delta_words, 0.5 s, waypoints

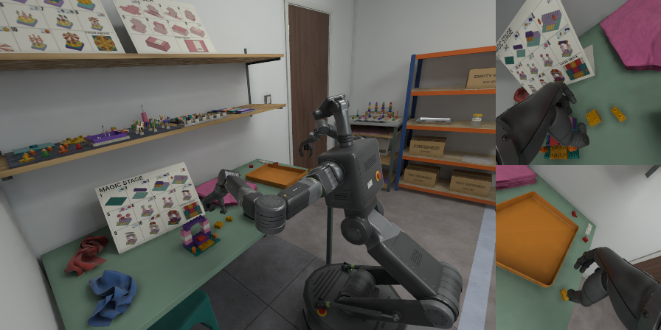R 343 515 1514, 0 100 0, -72 0 69, 44, tips 15 17 125, 24 76 125, 6 76 125, -10 40 66, -21 39 60. L -201 570 960, 0 100 0, 89 0 -45, 29, tips 16 -17 108, 16 -78 110, 6 -44 74, -10 -41 66, -21 -39 59. Base. Camera 648, -3 34 94, 100 9 0

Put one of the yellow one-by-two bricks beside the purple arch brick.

R right 0 open 1t500500500i500500500m500500500r500500500l500500500 L right 44 down 43 away 49 ccw 9 open 1t500501499i500500497m500500500r500500500l500500501 B500500500
